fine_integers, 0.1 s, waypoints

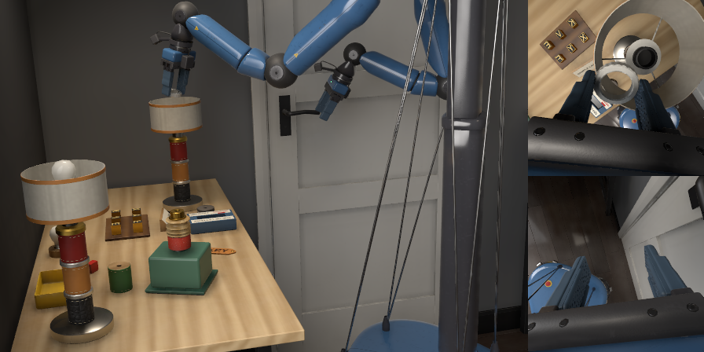R 374 -164 244, 49 9 -87, 49 -85 19, 68. L 682 279 379, 26 0 -97, -22 -97 -6, 51. Base. Camera -395 2027 659, 40 -88 -26, -91 -40 -4
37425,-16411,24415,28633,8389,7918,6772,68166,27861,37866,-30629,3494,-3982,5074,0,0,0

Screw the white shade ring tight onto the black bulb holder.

37394,-16392,24414,28640,8355,7959,6831,68215,27802,37751,-30634,3360,-3976,4589,-32,-41,-8
